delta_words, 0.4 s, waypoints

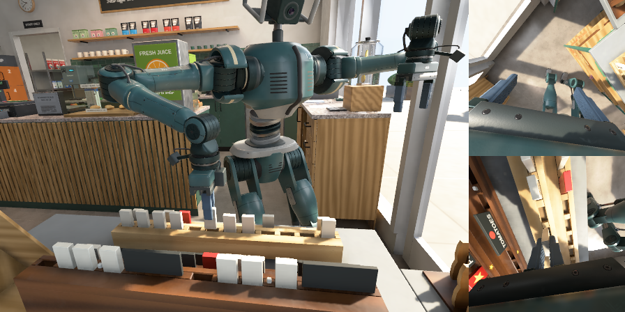R -75 314 541, 0 100 0, 16 0 99, 11. L 518 108 750, 0 100 0, -91 0 -42, 110. Base. Camera 414, -1 30 95, 100 5 0

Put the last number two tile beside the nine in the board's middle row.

R left 108 up 64 near 92 tipaway 0 close 11 L right 0 B500500500
